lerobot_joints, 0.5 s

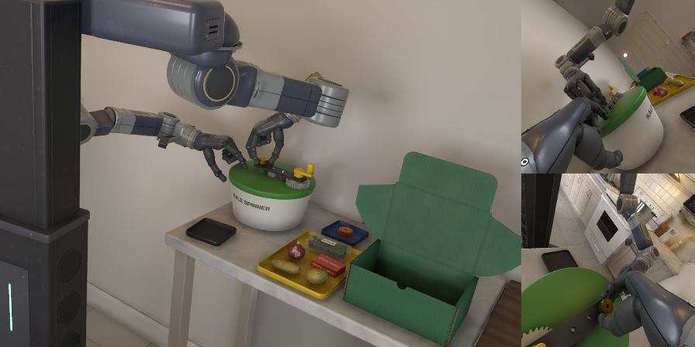R joints 31 78 -89 44 117 -88 -100, 553 -190 979, 0 -1 -100, -36 93 -1, 24, tips 13 27 124, 24 65 126, 6 66 126, -10 43 56, -22 42 51. L joints 0 44 -33 37 106 -67 -101, 545 -108 926, 2 -67 -75, -2 75 -67, 40, tips 15 -9 124, 15 -85 126, 6 -44 75, -10 -40 66, -21 -39 59. Torso joints 668. Base. Camera -840 -645 1518, 88 29 -37, 36 -93 12
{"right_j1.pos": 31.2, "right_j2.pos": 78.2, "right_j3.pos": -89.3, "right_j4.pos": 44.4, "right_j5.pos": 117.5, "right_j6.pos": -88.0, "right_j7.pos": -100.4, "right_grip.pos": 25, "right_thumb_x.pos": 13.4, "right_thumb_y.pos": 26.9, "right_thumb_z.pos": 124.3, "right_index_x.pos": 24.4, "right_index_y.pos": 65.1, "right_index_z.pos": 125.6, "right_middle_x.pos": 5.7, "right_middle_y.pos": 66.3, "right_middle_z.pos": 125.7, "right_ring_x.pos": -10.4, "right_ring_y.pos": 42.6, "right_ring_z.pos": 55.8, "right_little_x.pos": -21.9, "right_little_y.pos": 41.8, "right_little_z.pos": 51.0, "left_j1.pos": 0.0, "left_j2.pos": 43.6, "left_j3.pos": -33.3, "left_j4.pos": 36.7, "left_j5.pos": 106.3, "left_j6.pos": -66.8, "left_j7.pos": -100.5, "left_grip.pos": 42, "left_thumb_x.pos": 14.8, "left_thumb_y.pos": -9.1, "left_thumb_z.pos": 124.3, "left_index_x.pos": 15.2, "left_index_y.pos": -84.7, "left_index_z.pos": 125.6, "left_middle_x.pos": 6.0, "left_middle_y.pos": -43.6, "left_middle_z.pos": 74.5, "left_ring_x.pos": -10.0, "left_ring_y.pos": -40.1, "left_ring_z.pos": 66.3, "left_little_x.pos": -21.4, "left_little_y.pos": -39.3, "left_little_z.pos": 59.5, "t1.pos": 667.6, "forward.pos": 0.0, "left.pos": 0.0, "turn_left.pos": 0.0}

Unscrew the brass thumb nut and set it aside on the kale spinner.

{"right_j1.pos": 50.4, "right_j2.pos": 79.7, "right_j3.pos": -98.2, "right_j4.pos": 77.3, "right_j5.pos": 103.9, "right_j6.pos": -48.8, "right_j7.pos": -38.7, "right_grip.pos": 37, "right_thumb_x.pos": 14.4, "right_thumb_y.pos": 21.7, "right_thumb_z.pos": 124.3, "right_index_x.pos": 23.4, "right_index_y.pos": 71.8, "right_index_z.pos": 125.6, "right_middle_x.pos": 5.7, "right_middle_y.pos": 72.5, "right_middle_z.pos": 125.3, "right_ring_x.pos": -10.4, "right_ring_y.pos": 41.3, "right_ring_z.pos": 61.5, "right_little_x.pos": -21.6, "right_little_y.pos": 39.4, "right_little_z.pos": 55.8, "left_j1.pos": -0.5, "left_j2.pos": 43.9, "left_j3.pos": -33.6, "left_j4.pos": 35.1, "left_j5.pos": 105.7, "left_j6.pos": -66.4, "left_j7.pos": -100.9, "left_grip.pos": 26, "left_thumb_x.pos": 14.6, "left_thumb_y.pos": -9.6, "left_thumb_z.pos": 124.5, "left_index_x.pos": 16.5, "left_index_y.pos": -64.8, "left_index_z.pos": 124.5, "left_middle_x.pos": 6.0, "left_middle_y.pos": -43.6, "left_middle_z.pos": 74.7, "left_ring_x.pos": -10.0, "left_ring_y.pos": -40.2, "left_ring_z.pos": 66.4, "left_little_x.pos": -21.1, "left_little_y.pos": -39.3, "left_little_z.pos": 60.2, "t1.pos": 668.1, "forward.pos": 0.0, "left.pos": 0.0, "turn_left.pos": 0.0}
